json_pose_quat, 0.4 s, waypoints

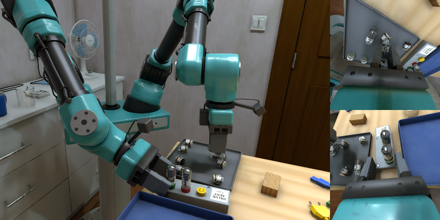R 745 -88 923, 64 65 -41, 72 -70 0, 49. L 704 76 953, 9 0 -100, 84 -53 8, 18. Camera 1161 -317 1253, -84 43 -34, 45 89 4
{"right": {"position": [0.745, -0.088, 0.923], "rotation": [0.209, -0.773, -0.327, -0.502], "gripper": 0.049}, "left": {"position": [0.704, 0.076, 0.953], "rotation": [0.022, 0.874, 0.484, 0.038], "gripper": 0.018}}

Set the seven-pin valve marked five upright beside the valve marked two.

{"right": {"gripper": 0.039}, "left": {"position": [0.686, 0.097, 0.957], "rotation": [0.152, 0.803, 0.565, -0.113], "gripper": 0.000}}
